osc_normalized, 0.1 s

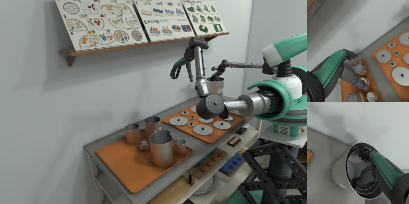R 643 -318 154, -10 2 -99, 95 -31 -10, 88, tips 10 9 127, 21 113 121, 3 111 127, -13 105 119, -19 34 62. L 446 341 395, 0 0 -100, -100 0 0, 96, tips 15 12 123, 21 -106 124, 4 -106 125, -13 -107 122, -28 -104 102. Base. Camera -230 1107 664, 73 -57 -37, -64 -76 -7

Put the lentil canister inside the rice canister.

[-0.002, 0.000, -0.003, 0.000, 0.000, 0.000, -1.00, 0.000, 0.000, 0.000, 0.000, 0.000, 0.000, 0.000, 0.000, 0.000, 0.000, 0.000, 0.000, 0.000, 0.000, 0.000, 0.000, 0.000, 0.000, 0.000, 0.000, 0.000, -1.00, 0.000, 0.000, 0.000, 0.000, 0.000, 0.000, 0.000, 0.000, 0.000, 0.000, 0.000, 0.000, 0.000, 0.000, 0.000, 0.000, 0.000, 0.000]
